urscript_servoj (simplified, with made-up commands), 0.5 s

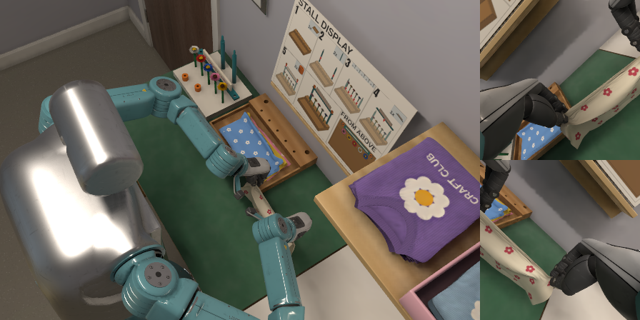R joints 68 57 -79 124 34 -74 73, 472 -219 148, 0 0 -100, 100 0 0, 0, tips 14 34 123, 21 45 124, 5 44 124. L joints 71 11 -84 102 29 -94 86, 472 -25 145, 0 0 -100, -100 0 0, 0, tips 12 -41 125, 22 -49 125, 4 -51 126. Torso joints 314. Base. Camera 64 -550 1399, 28 42 -86, 85 -53 2
right: servoj([1.1877, 0.9888, -1.3864, 2.1671, 0.5942, -1.2922, 1.2687])
right: rq_move(255)
right: set_thumb([0.014, 0.034, 0.123])
right: set_index([0.021, 0.045, 0.124])
right: set_middle([0.005, 0.044, 0.124])
left: servoj([1.2456, 0.1883, -1.4700, 1.7819, 0.5008, -1.6332, 1.4953])
left: rq_move(255)
left: set_thumb([0.012, -0.041, 0.125])
left: set_index([0.022, -0.049, 0.125])
left: set_middle([0.004, -0.051, 0.126])
set_torso([0.314])
set_base([0.000, 0.000, 0.0000])

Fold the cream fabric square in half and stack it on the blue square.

right: servoj([1.1787, 0.8058, -1.4016, 2.2063, 0.5334, -1.4803, 1.3816])
right: set_thumb([0.019, 0.067, 0.108])
right: set_index([0.018, 0.025, 0.112])
right: set_middle([0.005, 0.034, 0.118])
left: servoj([1.2317, 0.3957, -1.4731, 2.0048, 0.5107, -1.6447, 1.5093])
left: set_thumb([0.020, -0.078, 0.105])
left: set_index([0.018, -0.026, 0.112])
left: set_middle([0.005, -0.037, 0.118])
set_base([0.000, 0.000, 0.0002])
